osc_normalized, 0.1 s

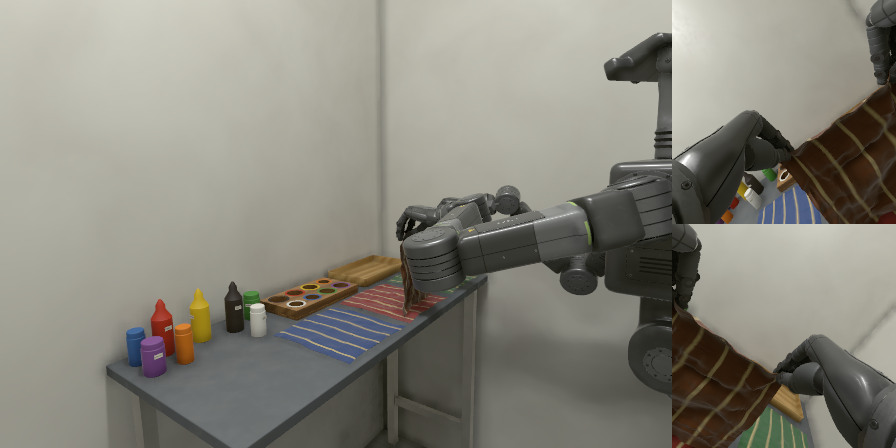R 575 -95 233, 60 16 -78, 75 20 62, 0, tips 15 47 124, 23 52 126, 4 50 127, -12 47 122, -27 49 109. L 551 100 232, 62 -1 -78, -78 1 -62, 0, tips 12 -46 124, 22 -49 125, 7 -53 129, -12 -46 121, -27 -49 110. Base. Camera -100 1028 448, 70 -70 -16, -71 -70 -3

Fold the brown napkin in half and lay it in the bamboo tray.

[0.026, -0.002, 0.056, -0.012, 0.039, -0.001, 1.00, 0.000, 0.000, 0.000, 0.000, 0.000, 0.000, 0.000, 0.000, 0.000, 0.000, 0.000, 0.000, 0.000, 0.000, 0.000, 0.029, -0.001, 0.059, 0.008, 0.036, 0.001, 1.00, 0.000, 0.000, 0.000, 0.000, 0.000, 0.000, 0.000, 0.000, 0.000, 0.000, 0.000, 0.000, 0.000, 0.000, 0.000, 0.000, 0.000, 0.000]
